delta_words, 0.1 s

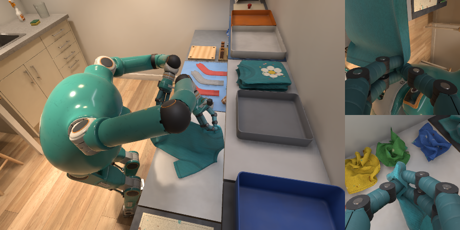R 135 648 552, 53 72 -45, -65 0 -76, 0, tips 0 -6 146, 12 7 147, -12 5 146. L -112 633 671, -34 64 -68, -29 -77 -57, 0, tips 0 4 145, 12 -7 147, -12 -7 147. Base. Camera 877, -5 71 70, 100 7 0

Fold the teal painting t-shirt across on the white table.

R right 0 tipaway 0 open 1t500530480i500475486m500478487 L right 0t500470480i500524487m500524487
